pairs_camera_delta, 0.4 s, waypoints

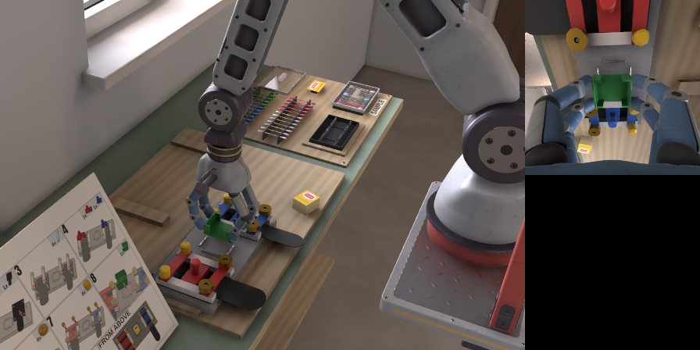R -75 87 1317, -6 83 56, -91 -28 32, 48, tips 18 -33 147, 18 31 146, -18 32 147, -18 -32 146. Camera 899, 6 -83 -56

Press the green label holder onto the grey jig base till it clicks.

position x=-7 y=+17 z=+3 rotation rx=-0.1 ry=-0.5 rz=+0.2 grip=-15 thumb thumb_x=+0 thumb_y=+9 thumb_z=-2 index index_x=+0 index_y=-13 index_z=-3 middle middle_x=+0 middle_y=-14 middle_z=-3 ring ring_x=+0 ring_y=+15 ring_z=-3
